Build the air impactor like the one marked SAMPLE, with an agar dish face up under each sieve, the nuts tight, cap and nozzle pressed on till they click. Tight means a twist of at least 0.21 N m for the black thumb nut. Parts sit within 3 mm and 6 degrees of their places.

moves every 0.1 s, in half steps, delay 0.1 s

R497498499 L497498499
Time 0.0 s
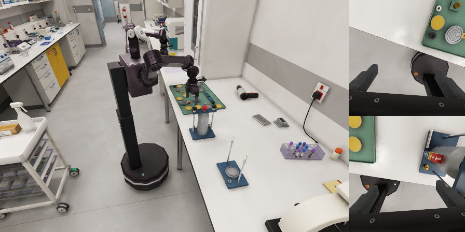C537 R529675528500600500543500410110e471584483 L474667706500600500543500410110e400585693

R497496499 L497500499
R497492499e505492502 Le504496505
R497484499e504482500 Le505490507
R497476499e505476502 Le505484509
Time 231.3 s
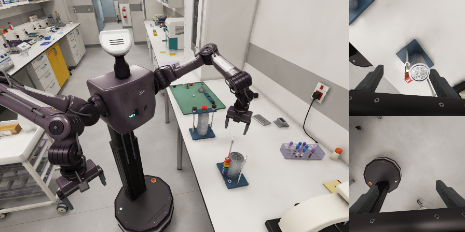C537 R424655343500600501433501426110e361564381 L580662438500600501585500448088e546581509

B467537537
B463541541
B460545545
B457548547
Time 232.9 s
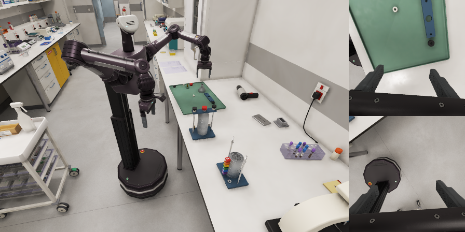C537 R465654447500600500475500403110e392564448 L558662604500600500600500493088e499581645

hold
hold
hold
hold
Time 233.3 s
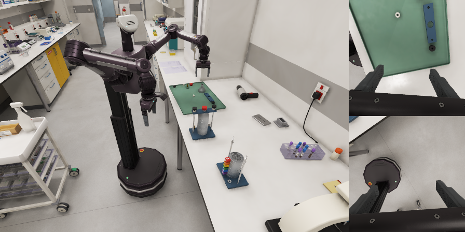C537 R466654448499600500476500403110e392564450 L557662606500600500600500494088e496581648

hold
hold
hold
hold
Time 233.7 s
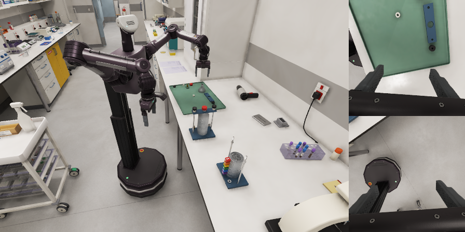C537 R465654449500600500476500403110e392564450 L557662607500600500600500494088e496581649

hold
L498504507
L499512520
L503524535500496500500
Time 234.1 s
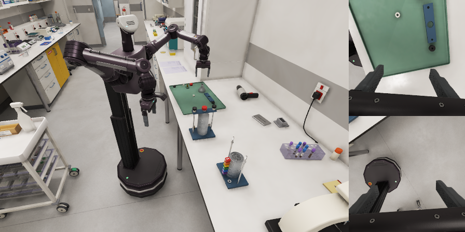C537 R466654449500600500476500403110e392564450 L557663608500600500600500494088e496582650

L508536550500492500500
L512546564500486500500
L513554574499480498504
L514558580499476498500
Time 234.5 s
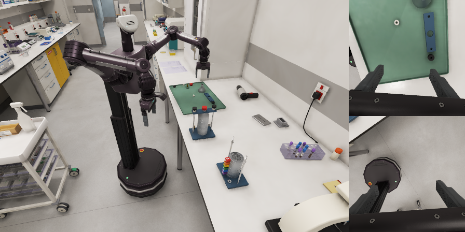C537 R465654449500600500476500403110e392564450 L559672619500600500600500502088e495588655

L514560580500476500500
L513558579500476500500
L514558576499476498500
L515558578501476497500e507540508
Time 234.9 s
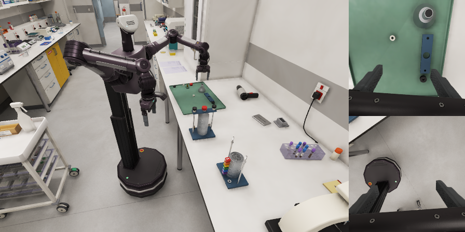C537 R465654449500600500476500403110e392564450 L563683635499600500598501518092e495593658

L513558579502478499500e510548505
L513558579500478500500e511546500
L514556576500478500500e513546495
L512548564501484497500e517542487
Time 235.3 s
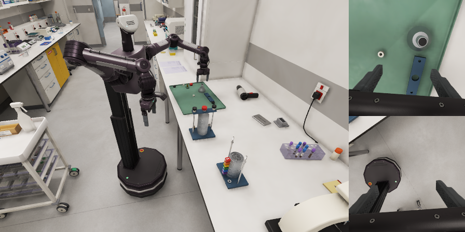C537 R465654449500600500476500403110e392564450 L567698655499600500593501538092e497605659

L507538553501490497500
L505524535
L502514521500498500500
L499506509
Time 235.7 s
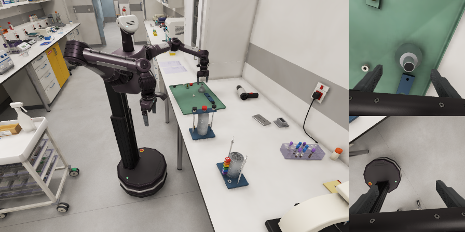C537 R466654449500600500476500403110e392564450 L569706665500600500590500544092e499610658

hold
hold
hold
hold
hold
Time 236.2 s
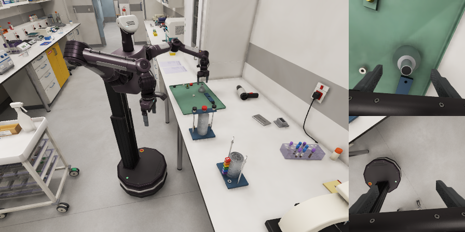C537 R465654449500600500476500403110e392564450 L569707666500600500590500544092e499610657

L497498497
hold
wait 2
L496508500
L497522499
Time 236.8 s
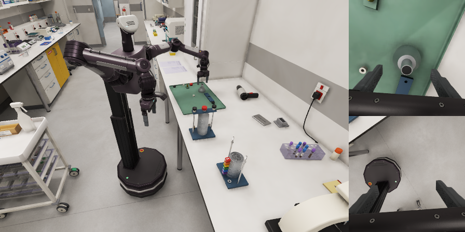C537 R465654449500600500476500403110e392564450 L569707665500600500590500544092e499611657

L497544497
L499560496
L497566499
L497560497
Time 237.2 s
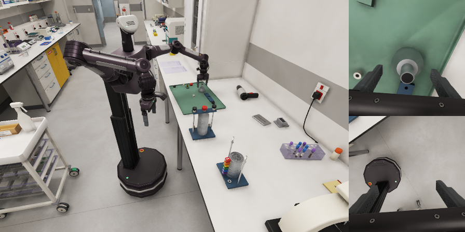C537 R465654449500600500476500403110e392564450 L569718665500600500590500544092e502617654

L497544499
L497526499
L496510500
hold
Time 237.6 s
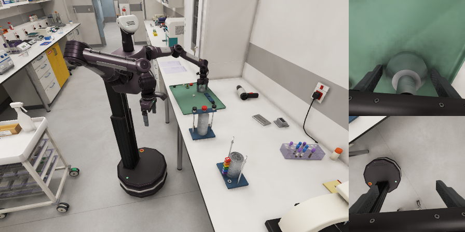C537 R466654449500600500476500403110e392564450 L569727665500600500590500544092e503622652

hold
L497498499500500500478
hold
L497498499
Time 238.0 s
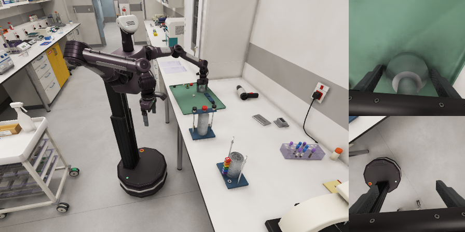C537 R465654449500600500476500403110e392564450 L569727665500600500590500544092e503622652

hold
hold
hold
L497496499
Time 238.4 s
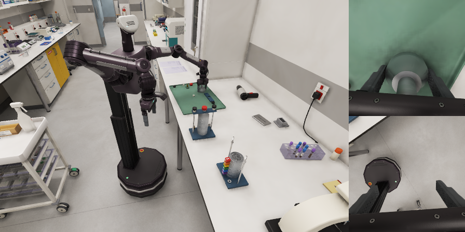C537 R465654449500600500476500403110e392564450 L569727665500600500590500544076e503622652

L497486499500500500492
L497472499
L494450496
L494432490
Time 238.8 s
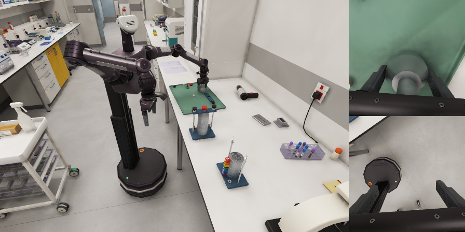C537 R466654449500600500476500403110e392564450 L569722665500600500590500544076e502618654

L491418471500504500500
L485414450500508500500
L483418434500512500500
L480424424500514500500
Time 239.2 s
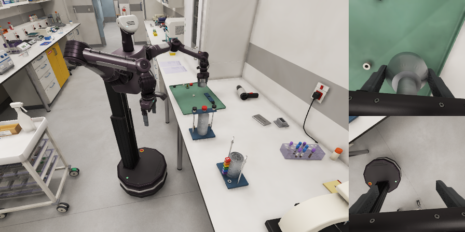C537 R465654449500600500476500403110e392564450 L567706657500600500592500540076e498610659

L480426420500514500500
L480428420501512502500
L480428420501512502500
L481428417500514500500
